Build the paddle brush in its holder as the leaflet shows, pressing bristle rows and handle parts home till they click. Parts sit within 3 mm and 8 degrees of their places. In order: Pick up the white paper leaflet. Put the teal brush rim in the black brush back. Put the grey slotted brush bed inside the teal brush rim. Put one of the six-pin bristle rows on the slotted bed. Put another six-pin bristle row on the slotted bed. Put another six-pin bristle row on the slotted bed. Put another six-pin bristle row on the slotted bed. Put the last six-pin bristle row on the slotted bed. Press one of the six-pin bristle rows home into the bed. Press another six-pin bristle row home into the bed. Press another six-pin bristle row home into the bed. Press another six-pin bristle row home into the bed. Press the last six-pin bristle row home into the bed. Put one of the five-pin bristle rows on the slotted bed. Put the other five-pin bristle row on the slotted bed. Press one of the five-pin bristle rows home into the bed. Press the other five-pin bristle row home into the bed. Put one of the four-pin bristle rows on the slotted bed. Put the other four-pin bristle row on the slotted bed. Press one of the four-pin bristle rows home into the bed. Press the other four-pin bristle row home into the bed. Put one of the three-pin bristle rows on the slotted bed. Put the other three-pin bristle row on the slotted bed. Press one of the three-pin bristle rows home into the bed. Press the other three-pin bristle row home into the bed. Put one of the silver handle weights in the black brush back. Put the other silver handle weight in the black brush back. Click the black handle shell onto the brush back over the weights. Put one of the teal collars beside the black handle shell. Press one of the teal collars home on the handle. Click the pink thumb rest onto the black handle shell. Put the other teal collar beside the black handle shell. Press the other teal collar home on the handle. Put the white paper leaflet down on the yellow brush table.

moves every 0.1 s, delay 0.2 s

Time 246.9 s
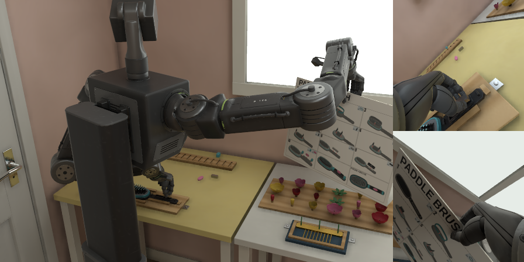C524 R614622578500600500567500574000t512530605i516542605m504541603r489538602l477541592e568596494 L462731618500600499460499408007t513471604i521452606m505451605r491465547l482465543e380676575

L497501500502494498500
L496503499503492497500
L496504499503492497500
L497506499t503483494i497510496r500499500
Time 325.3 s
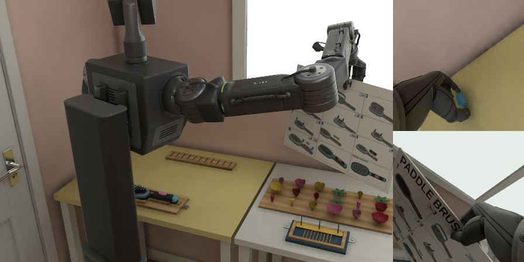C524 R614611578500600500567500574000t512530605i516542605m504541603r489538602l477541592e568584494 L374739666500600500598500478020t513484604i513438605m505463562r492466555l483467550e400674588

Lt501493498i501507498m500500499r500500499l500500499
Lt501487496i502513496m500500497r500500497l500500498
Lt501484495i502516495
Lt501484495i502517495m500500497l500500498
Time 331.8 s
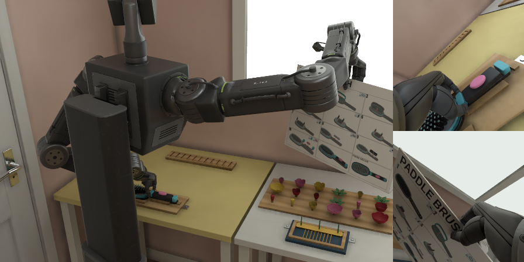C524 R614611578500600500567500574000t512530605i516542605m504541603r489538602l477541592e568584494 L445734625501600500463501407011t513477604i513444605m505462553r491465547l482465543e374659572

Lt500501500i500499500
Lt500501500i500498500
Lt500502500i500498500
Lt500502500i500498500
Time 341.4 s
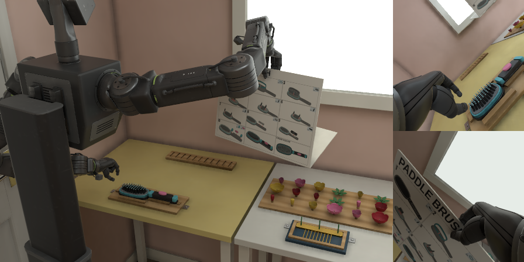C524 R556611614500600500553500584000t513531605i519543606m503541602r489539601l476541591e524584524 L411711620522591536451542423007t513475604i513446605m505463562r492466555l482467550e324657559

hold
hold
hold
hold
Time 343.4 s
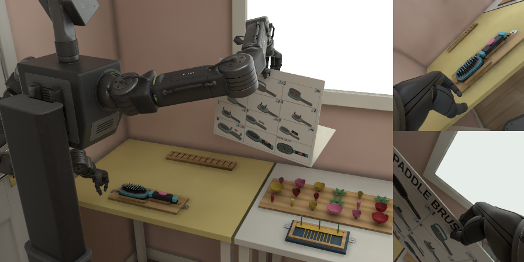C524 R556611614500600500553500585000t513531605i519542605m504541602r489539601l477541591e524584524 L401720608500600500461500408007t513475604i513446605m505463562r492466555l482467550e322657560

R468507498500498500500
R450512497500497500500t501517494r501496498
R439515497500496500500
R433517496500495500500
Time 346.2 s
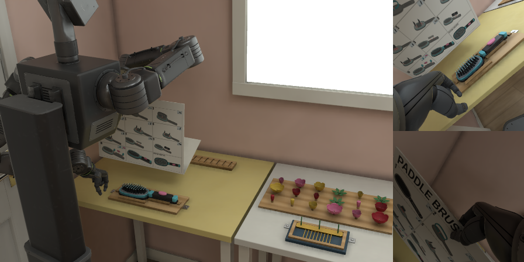C524 R430652666500600499523501597000t513530605i517541605m504540602r490538602l477541591e487588603 L400720608500600500461500408007t513475604i513446605m505463562r492466555l482467550e322657560

R500534499t500518494i500492497m500497499r501496498e499540499 Le500500500
R502531499e500535498
R502528499e501532497
R501522504e499527497
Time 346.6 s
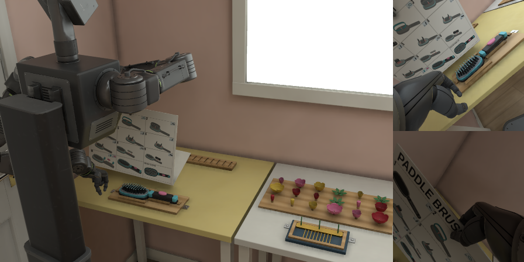C524 R425664669500600499523501597000t513530604i517541605m504540602r490538602l477541591e483602606 L401720608500600500461500408007t513475604i513446605m505463562r492466555l482467550e323656560

R500517510e500526496
R500512515e500526495
R501508519e498524495
R501505521e496521495
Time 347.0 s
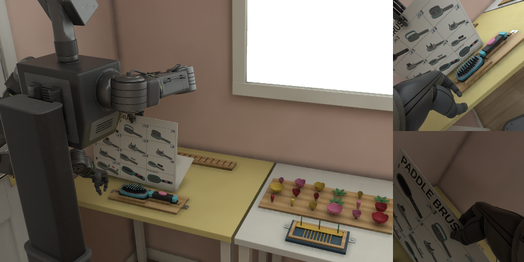C524 R425672670500600500523500597000t513530605i519542605m504540602r490537602l477541591e482612605 L400720608500600500461500408007t513475604i513446605m505463562r492466555l482467550e322657560

R501506521e495520495
R501507521e493516496
R501508521
R500509521
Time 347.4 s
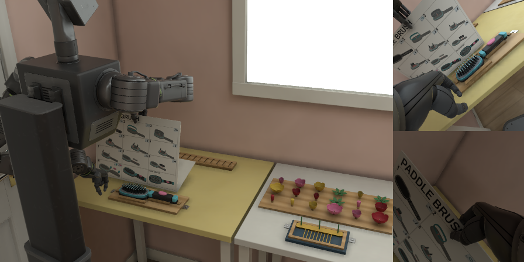C524 R428674676500600499523501597000t513530605i519542606m504540602r490537602l477541591e480619605 L401720608500600500461500408007t513475604i513446605m505463562r492466555l482467550e322657560

R500510521
R500511521
R500512520
R499513520502499500500
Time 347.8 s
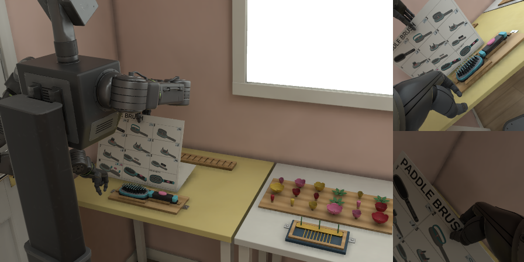C524 R431677683499600499523501597000t513529605i519543606m504540602r490537602l477541591e477622605 L401720608500600500461500408007t513475604i513446605m505463562r492466555l482467550e322657560

R499513518t500520492r500498499
R499510512
R500507506
Ri498486495m500499499r501499499
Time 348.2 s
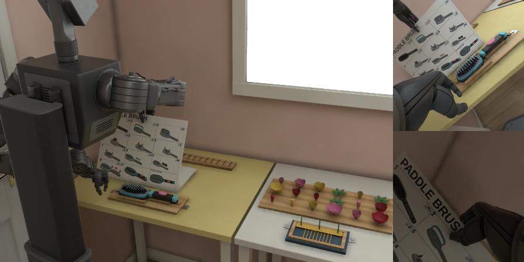C524 R434680689499600498523502597002t513528605i519545607m504540602r490537601l477541591e473622606 L401720608500600500461500408007t513475604i513446605m505463562r492466555l482467550e323657560

hold
hold
R499503498
R500499499500500500500
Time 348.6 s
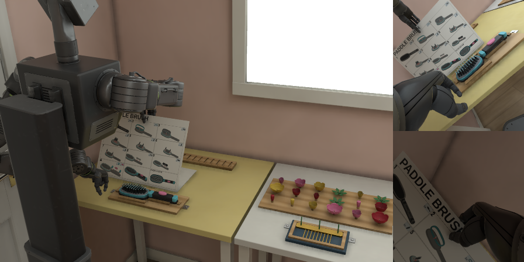C524 R435681691499600498523502597003t514527605i521546607m504540602r490537601l477541591e472623607 L401720608500600500461500408007t513475604i513446605m505463562r492466555l482467550e322657560

hold
hold
hold
R501498499500500500500
Rt498522492i495486494
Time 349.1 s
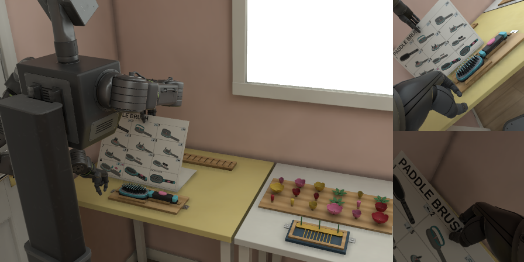C524 R435680691498600496524504597002t514527605i521545606m504540602r490537601l477541591e471623607 L401720608500600500461500408007t513475604i513446605m505463562r492466555l482467550e322657560

hold
hold
Ri501491497m500498499
R501498499500500500500
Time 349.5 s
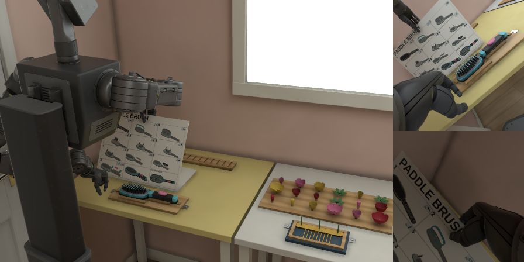C524 R435680691498600494524506597000t513528605i516542605m503540602r490537601l477541591e471622607 L400720608500600500461500408007t513475604i513446605m505463562r492466555l482467550e322657560

hold
Ri498487495r500499500
hold
R501500499t499519494i499489496
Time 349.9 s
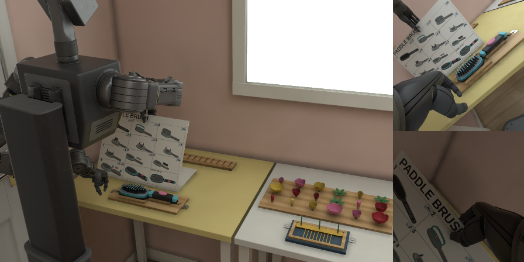C524 R435680691497600493524507597002t513528605i519544606m503540602r490538601l477541591e471622607 L401720608500600500461500408007t513475604i513446605m505463562r492466555l482467550e322657560

Rt500508498i501495499m500499500r500499499
Rt501500500i501500500m500501500r500500499
Rt500499500i500501500r500501500l500501500
Rt499499500i500502500m500502500r500502500l500502500
Rt499499499i500503500m500503500r500503500l500503500
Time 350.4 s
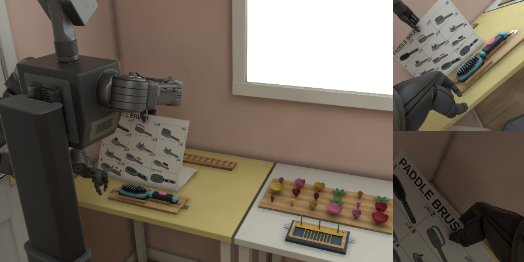C524 R435680691497600493524507597004t514526605i518545606m503541602r489538601l477541591e471622607 L401720608500600500461500408007t513475604i513446605m505463562r492466555l482467550e322657560

Rt499498499i500506500m500504500r500505500l500505500
Rt499493499i500516499m500512502r500512501l500515500
Rt499487499i500522497m500516503r499521501l499518501
Rt500488500i500525494m500517503r500517501l498518501
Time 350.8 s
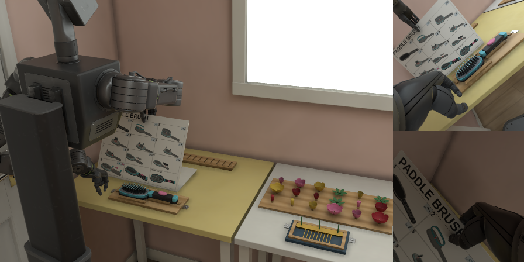C524 R435680691498600494524506597010t513523605i518547607m503545602r489542601l477545591e471622607 L401720608500600500461500408007t513475604i513446605m505463562r492466555l482467550e322657560

Rt500494500i500516496m500513501l500511500
Rt500499500i500502500r501508500l501506499
Rt500501500i500494503m500503500l501503499
hold
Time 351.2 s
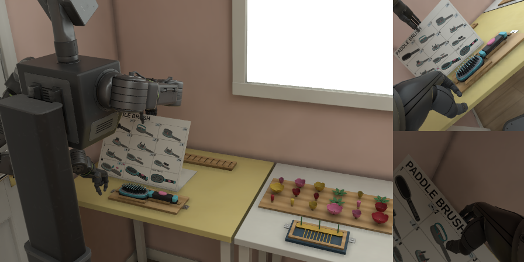C524 R435680691498600494524506597045t513512604i518573602m503564605r489561602l476566592e471622607 L400720608500600500461500408007t513475604i513446605m505463562r492466555l482467550e322657560

Rt500501500i500496501
hold
hold
hold
hold
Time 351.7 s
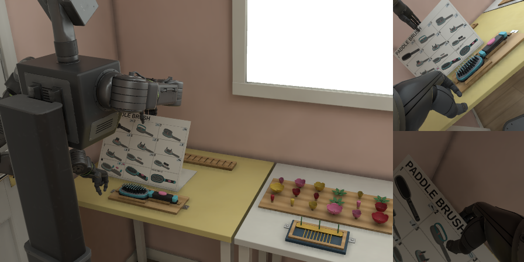C524 R435680691498600494524506597040t513513604i518566605m503566605r490566602l477568592e471622607 L400720608500600500461500408007t513475604i513446605m505463562r492466555l482467550e322657560

R502500499
R503500499
hold
R502499498
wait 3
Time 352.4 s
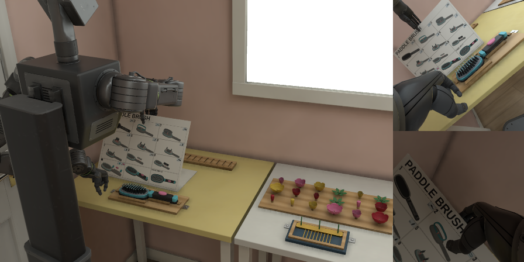C524 R435680690498600494524506597040t513513604i518566605m503566605r490566602l477568592e471622607 L401720608500600500461500408007t513475604i513446605m505463562r492466555l482467550e322657560

R499491499
R499481499
R499469499
R500464499
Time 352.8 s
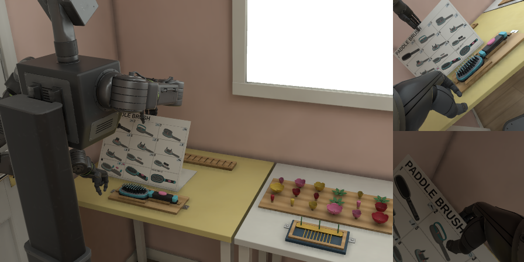C524 R435679690498600494524506597040t513513604i518566605m503566605r490566602l477568592e472622607 L401720608500600500461500408007t513475604i513446605m505463562r492466555l482467550e322657560

R500471499
hold
R501493499
hold
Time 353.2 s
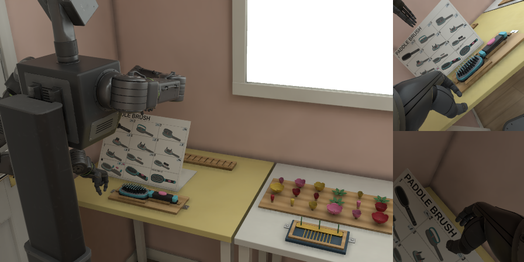C524 R435669691498600494524506597040t513513604i518566605m503566605r490566602l477568592e473618608 L401720608500600500461500408007t513475604i513446605m505463562r492466555l482467550e322657560

R501499499
hold
L501496499
L501489499
L500482499
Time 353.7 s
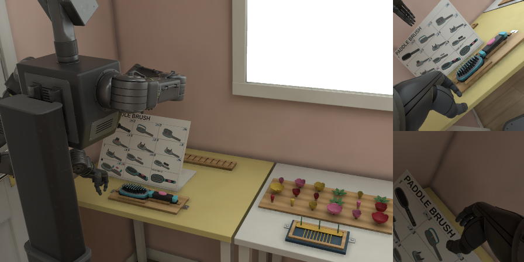C524 R435668691498600494524506597040t513513604i518566605m503566605r490566602l477568592e474617608 L401720608500600500461500408007t513475604i513446605m505463562r492466555l482467550e322657560

L500478499
L500481499
hold
hold
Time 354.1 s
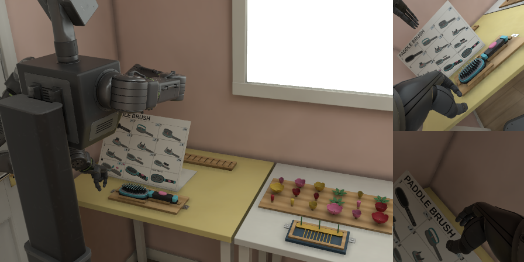C524 R435669691498600494524506597040t513513604i518566605m503566605r490566602l477568592e474617608 L400714608500600500461500408007t513475604i513446605m505463562r492466555l482467550e322656559

hold
L501499499
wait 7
L502500499
hold
L502499499
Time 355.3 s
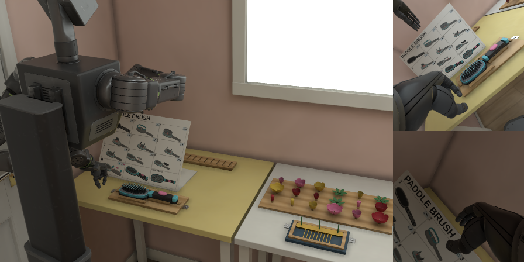C524 R435669691498600494524506597040t513513604i518566605m503566605r490566602l477568592e474617608 L400712608500600500461500408007t513475604i513446605m505463562r492466555l482467550e321656559

hold
hold
hold
hold
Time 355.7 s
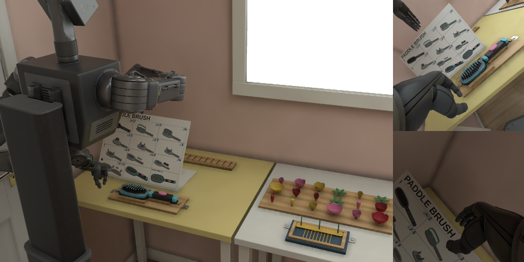C524 R435669691498600494524506597040t513513604i518566605m503566605r490566602l477568592e474617608 L401712608500600500461500408007t513475604i513446605m505463562r492466555l482467550e322656558

hold
hold
L501500499
hold
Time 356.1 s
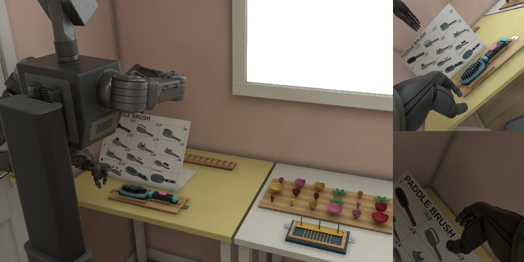C524 R435669691498600494524506597040t513513604i518566605m503566605r490566602l477568592e474617608 L401712608500600500461500408007t513475604i513446605m505463562r492466555l482467550e322656558

hold
hold
hold
hold
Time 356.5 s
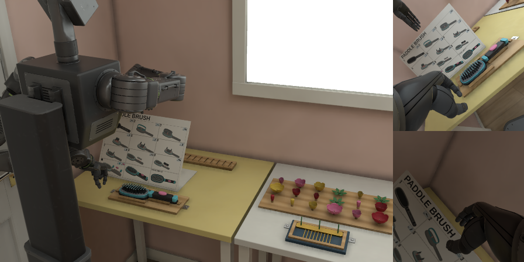C524 R435669691498600494524506597040t513513604i518566605m503566605r490566602l477568592e474617608 L401712608500600500461500408007t513475604i513446605m505463562r492466555l482467550e322656558

done
